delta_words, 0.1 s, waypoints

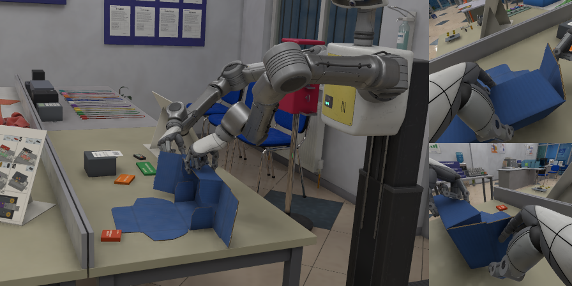R -99 542 1818, 39 80 -46, -62 -14 -77, 26, tips 14 21 134, 16 80 135, 7 47 80, -11 44 71. L -19 515 1653, -3 94 34, 96 -7 28, 40, tips 12 -11 134, 17 -87 135, 7 -48 67, -11 -47 60. Base. Camera 667, 1 25 97, 100 -5 0

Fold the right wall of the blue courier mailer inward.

R left 9 down 4 near 26 tipaway 1 ccw 8 tipright 1 open 1t500500500i500502500m500500500r500500500 L up 1 away 1 tipleft 1 close 15t503474496i501517499m500501501r500500500 B500501500
